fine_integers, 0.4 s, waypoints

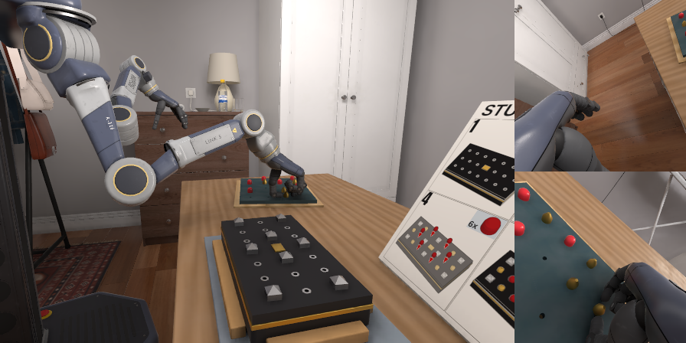R 576 -343 11, 0 0 -100, 95 -30 0, 12, tips 18 28 106, 17 66 107, 7 44 74, -10 40 66, -22 39 59. L 402 175 194, 0 -1 -100, -100 0 0, 96, tips 15 12 123, 21 -106 124, 4 -106 125, -13 -107 122, -28 -104 102. Base. Camera 108 -942 248, 51 83 -21, 85 -52 0
57554,-34265,1122,25294,18628,79,1161,1760,2815,10609,1746,6580,10709,664,4373,7385,-1010,4029,6587,-2168,3947,5912,40156,17472,19409,22133,-22206,192,9600,1505,1200,12308,2109,-10567,12423,401,-10621,12529,-1254,-10690,12154,-2814,-10438,10222,0,0,0

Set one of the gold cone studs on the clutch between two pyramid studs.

57527,-34221,988,25313,18648,53,326,1759,3381,10631,1870,5838,10750,664,4377,7353,-1015,4041,6519,-2148,3948,5914,40188,17457,19399,22136,-22208,195,9600,1505,1200,12308,2109,-10567,12423,401,-10621,12529,-1254,-10689,12154,-2814,-10437,10222,10,-16,3
